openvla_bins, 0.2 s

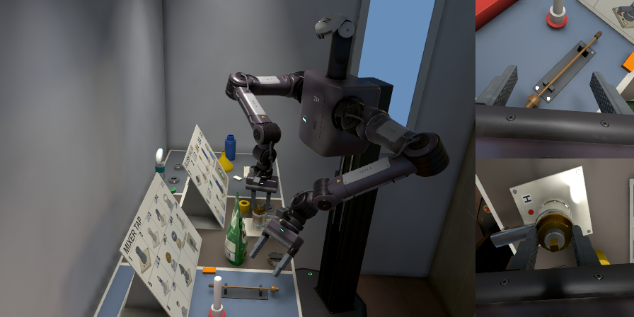R 83 175 1467, -5 91 41, -98 -13 17, 40. L 78 305 1163, -59 80 -12, -62 -35 70, 90. Base. Camera 860, 4 -91 -41

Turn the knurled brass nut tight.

128 128 128 128 129 128 123 128 128 128 128 128 128 210 128 128 128
